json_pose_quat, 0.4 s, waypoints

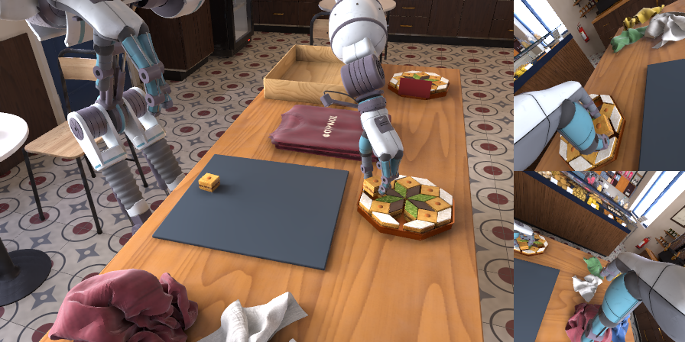R 573 -391 406, 0 0 -100, 100 0 0, 119, tips 21 -14 152, 30 130 154, 6 130 155. L 817 64 66, 0 1 -100, -88 48 0, 21, tips 22 -28 154, 23 -84 155, 9 -54 82. Base. Camera 1122 -764 652, -53 65 -54, 79 61 -5
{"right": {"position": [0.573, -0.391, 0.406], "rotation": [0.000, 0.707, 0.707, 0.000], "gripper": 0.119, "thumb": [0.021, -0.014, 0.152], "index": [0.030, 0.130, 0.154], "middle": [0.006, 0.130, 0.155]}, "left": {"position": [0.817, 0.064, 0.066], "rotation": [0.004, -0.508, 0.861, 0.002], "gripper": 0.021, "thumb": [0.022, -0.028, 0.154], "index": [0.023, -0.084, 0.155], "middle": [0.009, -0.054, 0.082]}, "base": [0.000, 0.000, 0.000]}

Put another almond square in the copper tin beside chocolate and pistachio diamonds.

{"left": {"position": [0.816, 0.063, 0.054], "gripper": 0.007, "thumb": [0.022, -0.032, 0.153], "index": [0.023, -0.080, 0.155], "middle": [0.009, -0.055, 0.081]}}
